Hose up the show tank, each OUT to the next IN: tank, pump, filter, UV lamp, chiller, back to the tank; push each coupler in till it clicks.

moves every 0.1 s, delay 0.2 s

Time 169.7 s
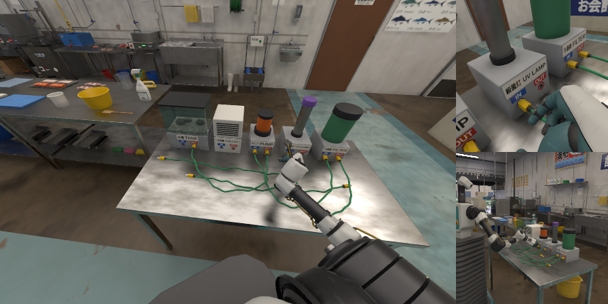C544 R574647387473570566592499539021t515521624i515572625m506543574r490540566l479539560e593620270 E476542

R473499488499479500500
R473500488499480500500
R472500488498480500500
R472501488499480500500
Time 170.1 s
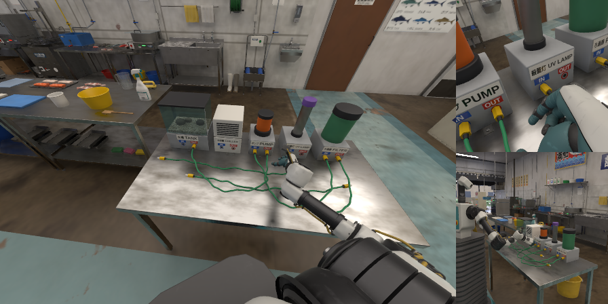C544 R563646381455571554577500564021t515521624i515572625m506543574r490540566l479539560e602612267 E476542

R473502489499479499500
R473503490499479500500
R473503490499479500500
R473503490499480500500
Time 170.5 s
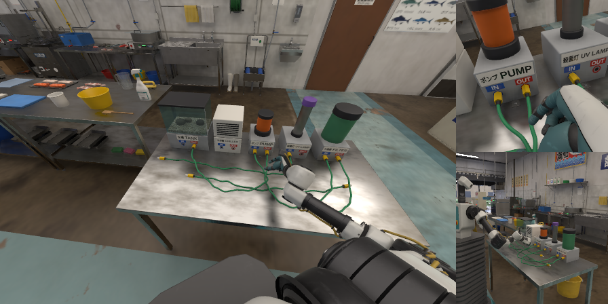C544 R552647376442572538556501583021t515521624i515572625m506543574r490540566l479539560e605608266 E476542

R473503490499480500500
R473504491499479500500
R474505491499479499500
R476505492499480499500
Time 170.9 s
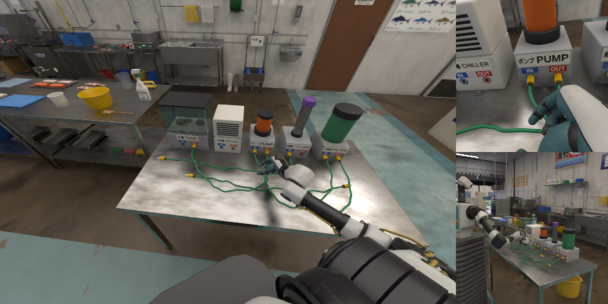C544 R539650370433572517526502596021t515521624i515572625m506543574r490540566l479539560e603610267 E476542

R477505492498479499500
R480504493498480499500
R483503494499482500500
R488502496499487500500
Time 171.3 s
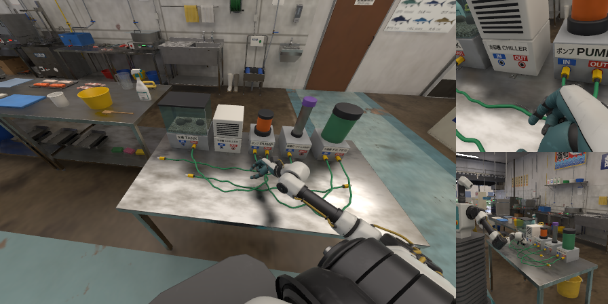C544 R530652366432573495498504600021t515521624i515572625m506543574r490540566l479539560e600613272 E476542

R493500498500493500500
hold
hold
hold
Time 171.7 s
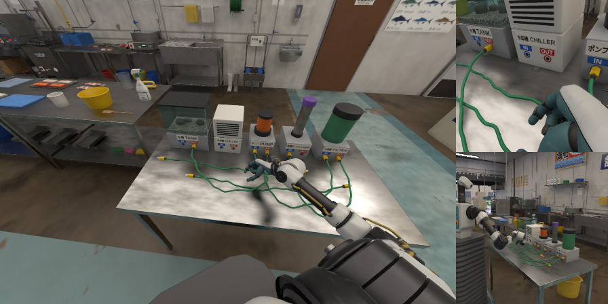C544 R526653365433573485483505598021t515521624i515572625m506543574r490540566l479539560e597614274 E476542

B501502499
B505509497
B511518494
B516528490
B521536487
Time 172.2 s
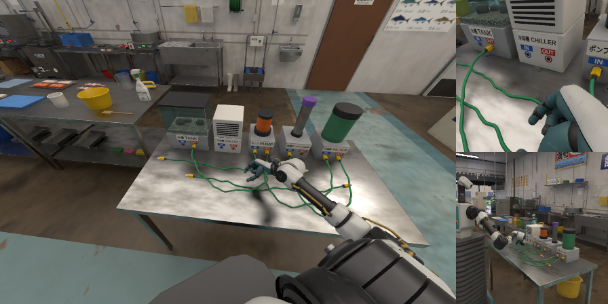C544 R525653365433572485482505598021t515521624i515572625m506543574r490540566l479539560e594614275 E476542

B526544485
B529549483
B531553482
B533556480
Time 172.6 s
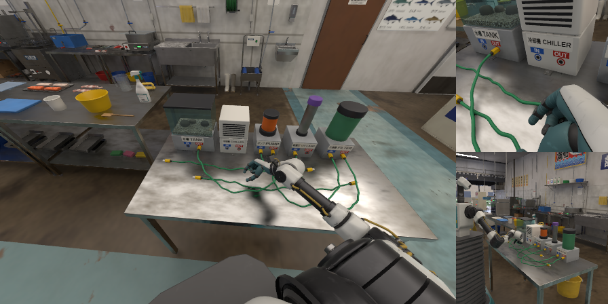C544 R525653365433573485483504598021t515521624i515572625m506543574r490540566l479539560e596614275 E476542

B534557480
B534557480
B532554481
B529550482
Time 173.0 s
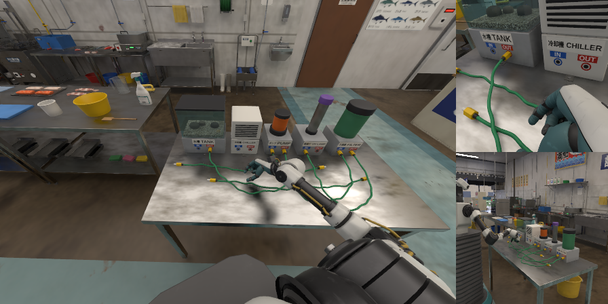C544 R526653365433573485483505598021t515521624i515572625m506543574r490540566l479539560e597614275 E476542

B526545484
B522538487
B518530490
B512521493
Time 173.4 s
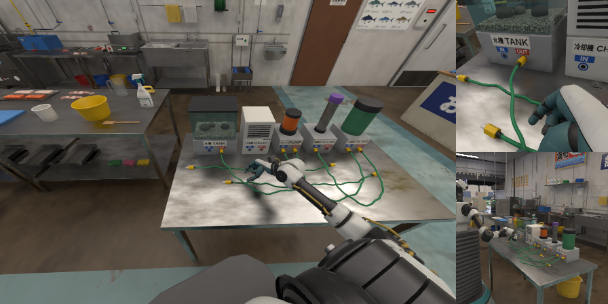C544 R527653365433573485483505598021t515521624i515572625m506543574r490540566l479539560e597614274 E476542

B507511496
hold
hold
hold
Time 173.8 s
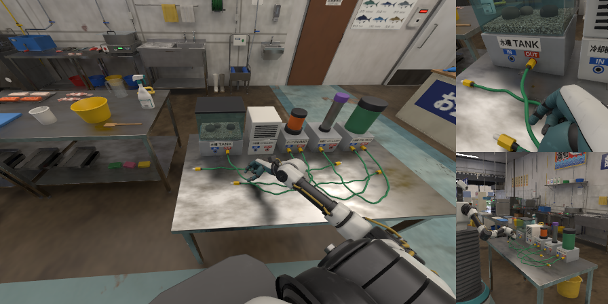C544 R527653365433573485483505598021t515521624i515572625m506543574r490540566l479539560e600613274 E476542

hold
hold
hold
hold
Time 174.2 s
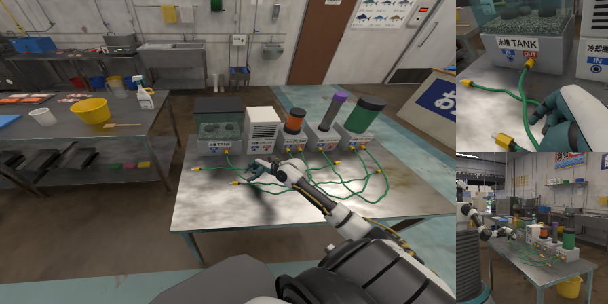C544 R526653365433573485483505598021t515521624i515572625m506543574r490540566l479539560e597614275 E476542

hold
hold
R492504497500503500500
R484509496500506500500
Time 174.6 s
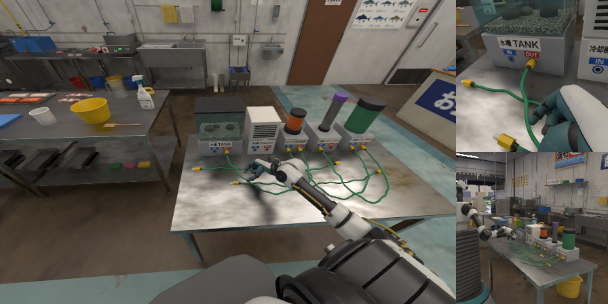C544 R526653365433573485483505598021t515521624i515572625m506543574r490540566l479539560e598614275 E476542

R479514494500509499500
R480517495500510499500
R482521495500508499500
R485522497500506500500t500505500i500495500
